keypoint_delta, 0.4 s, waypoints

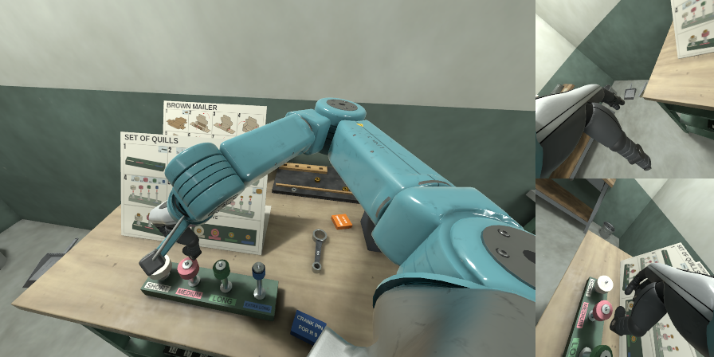R -165 334 231, 0 100 0, -82 0 57, 16, tips 17 25 108, 17 68 108, 7 44 67. L -466 309 38, 0 100 0, 72 0 -70, 96, tips 15 12 123, 21 -106 124, 4 -106 125. Base. Head -46 36. Camera 1310, 0 59 81, 100 0 0

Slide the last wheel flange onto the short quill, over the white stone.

R511383551510501509492501491t501500499i500502500m500500506 L500500500 B500500500 E501500
